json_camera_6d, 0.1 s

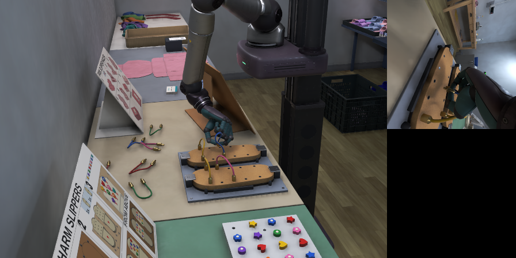R 84 58 1372, -10 96 -25, 98 5 -21, 1, tips 18 34 106, 19 54 108, 6 45 63, -10 42 56, -22 42 51. Base. Camera 689, -4 -91 -42
{"arm": {"position": [0.084, 0.058, 1.372], "rotation": [0.189, 0.265, 0.945, 0.976, 0.052, -0.210], "gripper": 0.001, "thumb": [0.018, 0.034, 0.106], "index": [0.019, 0.054, 0.108], "middle": [0.006, 0.045, 0.063], "ring": [-0.010, 0.042, 0.056], "little": [-0.022, 0.042, 0.051]}, "base": [0.000, 0.000, 0.000]}

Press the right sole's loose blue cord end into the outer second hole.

{"arm": {"position": [0.055, 0.058, 1.383], "rotation": [0.248, 0.306, 0.919, 0.954, 0.087, -0.287], "gripper": 0.000, "thumb": [0.019, 0.048, 0.098], "index": [0.023, 0.037, 0.097], "middle": [0.006, 0.045, 0.063], "ring": [-0.011, 0.042, 0.057], "little": [-0.022, 0.042, 0.051]}, "base": [0.000, 0.000, 0.000]}
